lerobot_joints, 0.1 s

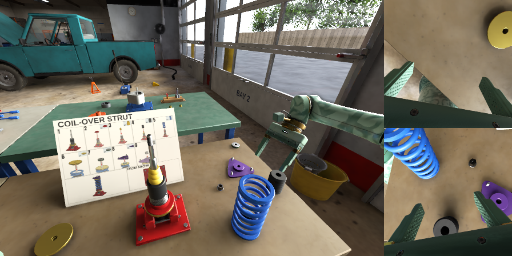R joints 100 90 -86 82 -91 112 -134, 430 -502 146, 0 58 -82, 100 -1 -1, 83. L joints 119 53 -103 113 127 -101 112, 501 239 138, 0 0 -100, 35 -94 0, 110. Torso joints 177. Base. Head -33 30. Camera 219 -49 514, 73 -47 -50, -54 -84 0
{"right_j1.pos": 99.6, "right_j2.pos": 90.4, "right_j3.pos": -86.3, "right_j4.pos": 82.5, "right_j5.pos": -91.2, "right_j6.pos": 112.2, "right_j7.pos": -134.5, "right_grip.pos": 76, "left_j1.pos": 118.7, "left_j2.pos": 52.7, "left_j3.pos": -102.7, "left_j4.pos": 113.5, "left_j5.pos": 126.8, "left_j6.pos": -101.3, "left_j7.pos": 111.5, "left_grip.pos": 100, "t1.pos": 177.3, "forward.pos": 0.0, "left.pos": 0.0, "turn_left.pos": 0.0, "pan.pos": -32.5, "tilt.pos": 29.7}

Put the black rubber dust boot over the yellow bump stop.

{"right_j1.pos": 97.1, "right_j2.pos": 91.7, "right_j3.pos": -87.0, "right_j4.pos": 77.3, "right_j5.pos": -94.4, "right_j6.pos": 113.6, "right_j7.pos": -142.8, "right_grip.pos": 76, "left_j1.pos": 118.7, "left_j2.pos": 52.7, "left_j3.pos": -102.7, "left_j4.pos": 113.4, "left_j5.pos": 126.8, "left_j6.pos": -101.3, "left_j7.pos": 111.5, "left_grip.pos": 100, "t1.pos": 177.3, "forward.pos": 0.0, "left.pos": 0.0, "turn_left.pos": 0.0, "pan.pos": -32.5, "tilt.pos": 29.7}
